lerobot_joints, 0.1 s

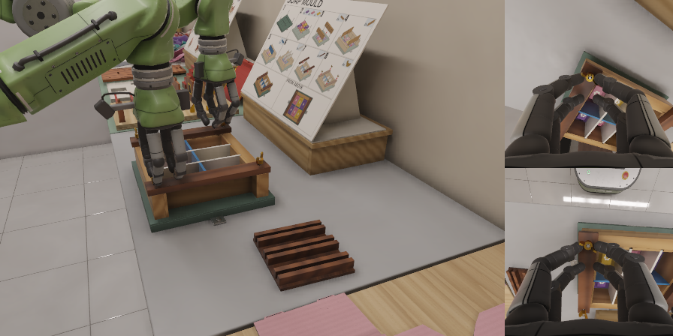R joints -14 -12 36 89 121 146 40, 433 -107 101, 0 0 -100, -9 100 0, 16, tips 18 -16 147, 18 16 147, -18 14 146, -18 -14 146. L joints -10 20 31 50 137 124 -97, 591 104 103, 0 -1 -100, 43 -90 1, 14, tips 18 15 147, 18 -15 146, -18 -14 147, -18 14 147. Torso joints 790. Base. Camera 351 -714 407, 33 83 -45, 93 -37 -1
{"right_j1.pos": -14.4, "right_j2.pos": -12.3, "right_j3.pos": 35.9, "right_j4.pos": 88.6, "right_j5.pos": 121.3, "right_j6.pos": 146.3, "right_j7.pos": 40.4, "right_grip.pos": 13, "right_thumb_x.pos": 18.0, "right_thumb_y.pos": -16.3, "right_thumb_z.pos": 146.8, "right_index_x.pos": 18.4, "right_index_y.pos": 16.0, "right_index_z.pos": 147.4, "right_middle_x.pos": -18.4, "right_middle_y.pos": 14.0, "right_middle_z.pos": 146.3, "right_ring_x.pos": -18.4, "right_ring_y.pos": -13.9, "right_ring_z.pos": 146.5, "left_j1.pos": -10.3, "left_j2.pos": 19.6, "left_j3.pos": 30.8, "left_j4.pos": 49.6, "left_j5.pos": 137.0, "left_j6.pos": 123.9, "left_j7.pos": -97.3, "left_grip.pos": 11, "left_thumb_x.pos": 18.5, "left_thumb_y.pos": 15.2, "left_thumb_z.pos": 146.6, "left_index_x.pos": 18.4, "left_index_y.pos": -14.8, "left_index_z.pos": 146.3, "left_middle_x.pos": -18.4, "left_middle_y.pos": -14.3, "left_middle_z.pos": 146.6, "left_ring_x.pos": -18.4, "left_ring_y.pos": 14.5, "left_ring_z.pos": 146.8, "t1.pos": 789.5, "forward.pos": 0.0, "left.pos": 0.0, "turn_left.pos": 0.0}

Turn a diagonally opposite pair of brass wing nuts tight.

{"right_j1.pos": -15.3, "right_j2.pos": -14.3, "right_j3.pos": 40.8, "right_j4.pos": 85.9, "right_j5.pos": 121.0, "right_j6.pos": 146.7, "right_j7.pos": 22.9, "right_grip.pos": 9, "right_thumb_x.pos": 18.0, "right_thumb_y.pos": -13.3, "right_thumb_z.pos": 146.0, "right_index_x.pos": 18.4, "right_index_y.pos": 14.3, "right_index_z.pos": 146.5, "right_middle_x.pos": -18.4, "right_middle_y.pos": 14.4, "right_middle_z.pos": 146.2, "right_ring_x.pos": -18.4, "right_ring_y.pos": -14.9, "right_ring_z.pos": 146.4, "left_j1.pos": -10.7, "left_j2.pos": 21.4, "left_j3.pos": 29.0, "left_j4.pos": 50.7, "left_j5.pos": 136.0, "left_j6.pos": 125.5, "left_j7.pos": -80.3, "left_grip.pos": 9, "left_thumb_x.pos": 18.5, "left_thumb_y.pos": 13.2, "left_thumb_z.pos": 146.6, "left_index_x.pos": 18.4, "left_index_y.pos": -14.3, "left_index_z.pos": 146.7, "left_middle_x.pos": -18.4, "left_middle_y.pos": -14.6, "left_middle_z.pos": 146.7, "left_ring_x.pos": -18.4, "left_ring_y.pos": 14.2, "left_ring_z.pos": 147.0, "t1.pos": 789.6, "forward.pos": -0.1, "left.pos": 0.0, "turn_left.pos": 0.0}
